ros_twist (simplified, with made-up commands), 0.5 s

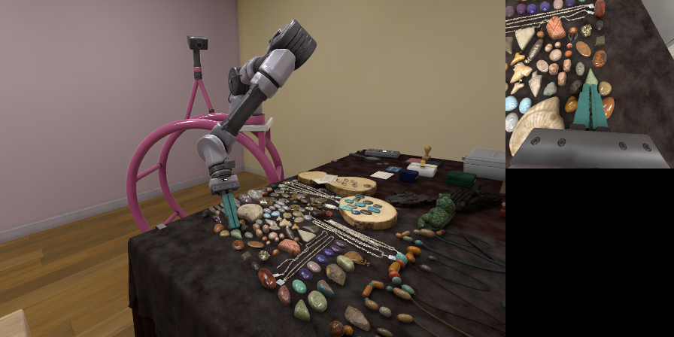R 274 -685 22, 32 -50 -80, -85 -53 -1, 2. Camera 429 -1328 374, -14 95 -28, 99 14 -3

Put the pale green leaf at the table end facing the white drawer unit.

twist: {linear: {x: 0.006, y: -0.032, z: -0.004}, angular: {x: -0.01, y: 0.00, z: 0.46}}
gripper: {position: 0.032}
